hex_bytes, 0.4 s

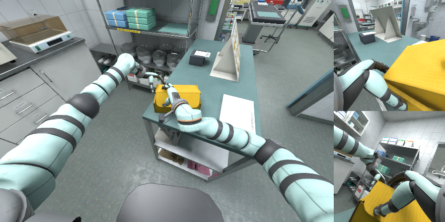R -18 358 372, -44 70 56, 3 -62 79, 64, tips 13 -1 104, 18 76 105, 3 76 105. L -48 412 494, 43 75 -50, -64 -13 -76, 81, tips 12 10 103, 18 -89 104, 4 -90 105. Base. Camera 1344, -1 78 62, 100 2 0

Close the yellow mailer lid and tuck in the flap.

7EE8D282A75F7F47A43D17F981C7FF80080080080080080080080080080080080000B800800800800800800800800800800800800
